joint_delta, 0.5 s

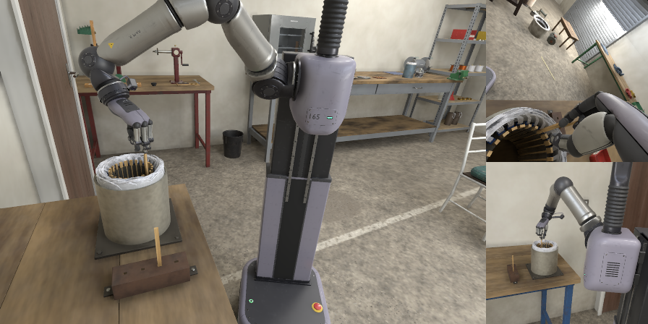R joints 140 23 -59 86 -129 87 34, 349 -448 236, 0 0 -100, 45 89 0, 5, tips 12 26 104, 13 50 104, 6 37 62, -8 34 55. Torso joints 846. Base. Camera 925 -188 498, -90 -4 -43, -7 100 6

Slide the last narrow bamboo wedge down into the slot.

R440542541504523444459502t500500500i499505502m500500499r500500500 B500500500
